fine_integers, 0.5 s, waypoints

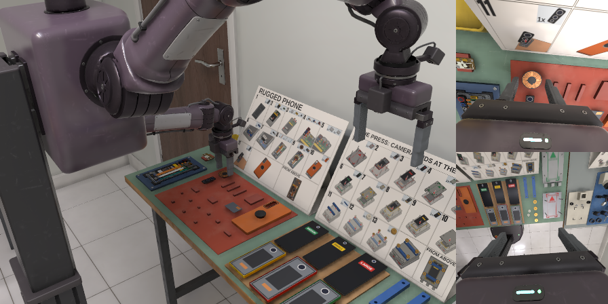R 426 -447 452, 0 0 -100, 0 -100 0, 110. L 556 290 33, 0 0 -100, 1 -100 0, 56. Base. Camera -194 -896 838, 48 74 -47, 82 -57 -6
42576,-44668,45249,-31393,-2,37,11000,55634,29027,3283,-31407,-115,6,5582,0,0,0

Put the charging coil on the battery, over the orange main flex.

42565,-44645,45259,-31405,-1,52,11000,55673,29081,2121,-31406,-117,-15,5582,3,23,3
